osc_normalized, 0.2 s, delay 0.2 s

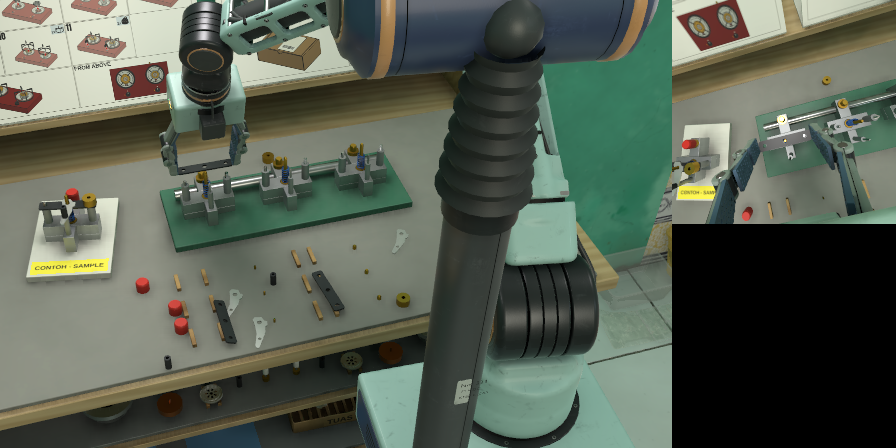R 547 279 126, 37 3 -93, 7 -100 0, 81. Camera -565 379 979, 72 -20 -66, -24 -97 2

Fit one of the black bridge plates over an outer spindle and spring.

[0.000, 0.000, -0.026, 0.000, 0.000, 0.000, -0.09]
